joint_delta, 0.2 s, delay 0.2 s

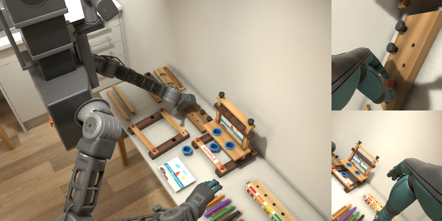R joints -50 26 81 120 111 -76 -50, 236 -562 372, 39 14 -91, 86 30 41, 96, tips 15 -12 123, 21 106 124, 4 106 125, -13 107 122. L joints 46 15 -76 71 5 -64 43, 605 63 50, 14 40 -91, -94 34 0, 16, tips 15 -25 124, 15 -69 125, 6 -43 74, -10 -40 65. Torso joints 558. Base. Camera -114 -946 1366, 34 59 -73, 85 -53 -3

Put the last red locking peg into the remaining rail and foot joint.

Rt500500500r500500500 L498497499494497505502499t500498500i500502501m500500500r500500501 B500500500
